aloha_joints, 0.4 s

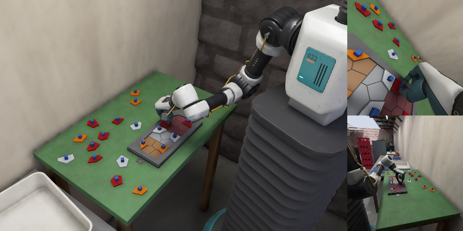R joints -15 22 116 -20 -104 70, 264 -429 907, -22 -9 -97, 28 -96 2, 2, tips 15 34 124, 16 57 126, 6 45 65, -10 41 57, -22 41 52. Torso joints 448. Base. Camera 825 344 1726, -47 -61 -64, -81 59 3
[-0.253, 0.383, 2.022, -0.342, -1.813, 1.223, 0.02, 0.015, 0.034, 0.124, 0.016, 0.057, 0.126, 0.006, 0.045, 0.065, -0.010, 0.041, 0.057, -0.022, 0.041, 0.052, 0.448, 0.000, 0.000, 0.000]

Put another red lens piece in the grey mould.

[-0.245, 0.377, 1.998, -0.340, -1.812, 1.233, 0.00, 0.015, 0.040, 0.123, 0.017, 0.049, 0.123, 0.006, 0.044, 0.065, -0.011, 0.042, 0.057, -0.021, 0.040, 0.053, 0.448, 0.000, 0.000, 0.000]
